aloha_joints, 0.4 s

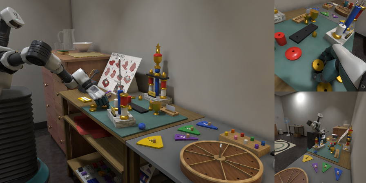R joints -18 111 122 38 -65 156, 527 -468 744, 38 6 -92, 16 -99 0, 34, tips 15 11 125, 15 77 125, 6 44 74, -10 41 66, -22 39 60. Torso joints 129. Base. Camera -127 -1699 1210, 57 78 -27, 81 -59 0
[-0.308, 1.934, 2.133, 0.665, -1.127, 2.716, 0.36, 0.015, 0.011, 0.125, 0.015, 0.077, 0.125, 0.006, 0.044, 0.074, -0.010, 0.041, 0.066, -0.022, 0.039, 0.060, 0.129, 0.000, 0.000, 0.000]

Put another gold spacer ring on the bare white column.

[-0.311, 1.936, 2.132, 0.667, -1.124, 2.718, 0.25, 0.015, 0.022, 0.125, 0.015, 0.077, 0.126, 0.006, 0.044, 0.074, -0.010, 0.041, 0.066, -0.021, 0.040, 0.059, 0.128, 0.000, 0.000, 0.000]
